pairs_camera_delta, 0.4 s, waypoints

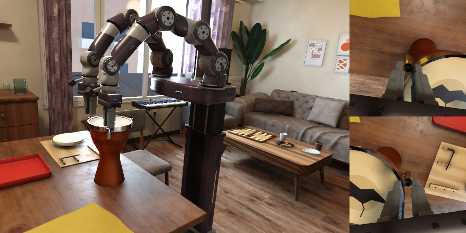R -371 -22 1089, -8 97 23, -91 -17 39, 18. L -255 29 963, -8 96 25, -66 -24 71, 18. Base. Camera 575, 8 -97 -24

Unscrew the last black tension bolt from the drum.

R: position x=-1 y=+11 z=+3 rotation rx=-0.2 ry=-0.1 rz=+0.1 | L: position x=+0 y=+0 z=+0 rotation rx=+0.1 ry=-0.1 rz=-0.1 | base forward=+0 left=+0 turn_left=+0.0
